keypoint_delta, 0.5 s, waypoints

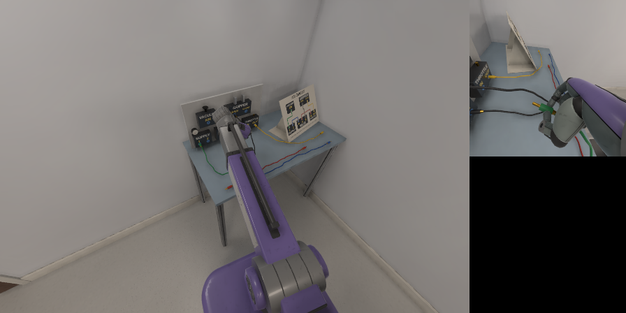R 42 578 724, -7 91 41, 100 7 0, 0, tips 17 36 104, 19 58 103, 7 32 70, -8 28 64, -17 30 56. Base. Camera 775, 0 72 70, 100 0 0

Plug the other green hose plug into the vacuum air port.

R392500546472501481469500496t502513492i503487492m500500500r500501499l501500502 B500500500
